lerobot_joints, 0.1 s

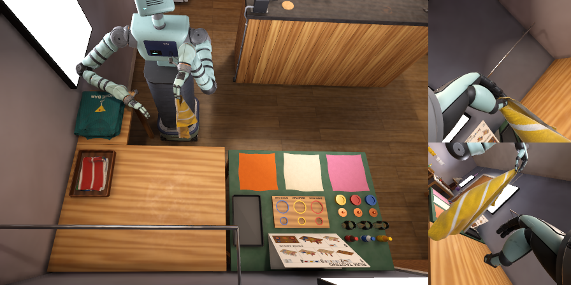R joints 38 60 -48 124 15 -22 62, 467 -80 261, 47 52 -71, 48 52 71, 49, tips 12 9 104, 17 70 105, 3 70 105. L joints 77 25 -1 110 86 -149 84, 519 139 560, 46 -8 -88, -87 17 -47, 0, tips 12 -36 103, 17 -46 105, 4 -44 104. Torso joints 315. Base. Camera 1118 272 1495, -37 4 -93, -1 100 4
{"right_j1.pos": 37.5, "right_j2.pos": 60.1, "right_j3.pos": -47.7, "right_j4.pos": 124.2, "right_j5.pos": 15.2, "right_j6.pos": -22.1, "right_j7.pos": 61.7, "right_grip.pos": 60, "right_thumb_x.pos": 12.2, "right_thumb_y.pos": 8.9, "right_thumb_z.pos": 104.2, "right_index_x.pos": 17.3, "right_index_y.pos": 69.9, "right_index_z.pos": 105.5, "right_middle_x.pos": 3.1, "right_middle_y.pos": 70.2, "right_middle_z.pos": 105.1, "left_j1.pos": 76.7, "left_j2.pos": 25.0, "left_j3.pos": -1.4, "left_j4.pos": 110.5, "left_j5.pos": 86.2, "left_j6.pos": -148.9, "left_j7.pos": 83.8, "left_grip.pos": 0, "left_thumb_x.pos": 12.5, "left_thumb_y.pos": -35.8, "left_thumb_z.pos": 102.8, "left_index_x.pos": 16.8, "left_index_y.pos": -45.7, "left_index_z.pos": 104.8, "left_middle_x.pos": 3.7, "left_middle_y.pos": -43.9, "left_middle_z.pos": 103.6, "t1.pos": 315.0, "forward.pos": 0.0, "left.pos": 0.0, "turn_left.pos": 0.0}

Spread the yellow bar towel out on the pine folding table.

{"right_j1.pos": 37.7, "right_j2.pos": 60.0, "right_j3.pos": -47.8, "right_j4.pos": 124.0, "right_j5.pos": 15.3, "right_j6.pos": -22.2, "right_j7.pos": 61.7, "right_grip.pos": 61, "right_thumb_x.pos": 12.3, "right_thumb_y.pos": 9.2, "right_thumb_z.pos": 104.2, "right_index_x.pos": 17.2, "right_index_y.pos": 69.3, "right_index_z.pos": 105.5, "right_middle_x.pos": 3.1, "right_middle_y.pos": 71.0, "right_middle_z.pos": 105.1, "left_j1.pos": 76.6, "left_j2.pos": 25.0, "left_j3.pos": -1.3, "left_j4.pos": 110.3, "left_j5.pos": 86.0, "left_j6.pos": -148.6, "left_j7.pos": 83.4, "left_grip.pos": 1, "left_thumb_x.pos": 15.1, "left_thumb_y.pos": -49.5, "left_thumb_z.pos": 96.8, "left_index_x.pos": 17.1, "left_index_y.pos": -35.1, "left_index_z.pos": 100.5, "left_middle_x.pos": 3.9, "left_middle_y.pos": -41.0, "left_middle_z.pos": 102.3, "t1.pos": 315.0, "forward.pos": -3.0, "left.pos": -13.9, "turn_left.pos": 0.0}
